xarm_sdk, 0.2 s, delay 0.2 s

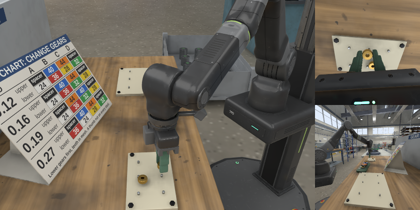R 656 175 54, 0 0 -100, 28 96 0, 24. Camera 924 622 529, -43 -75 -50, -87 49 0
arm.set_servo_cartesian([655.7, 174.5, 53.8, -179.8, 0.2, 163.9])
arm.set_gripper_position(182)

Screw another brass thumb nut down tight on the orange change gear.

arm.set_servo_cartesian([612.2, 98.7, 95.6, -180.1, 0.0, 200.7])
arm.set_gripper_position(113)
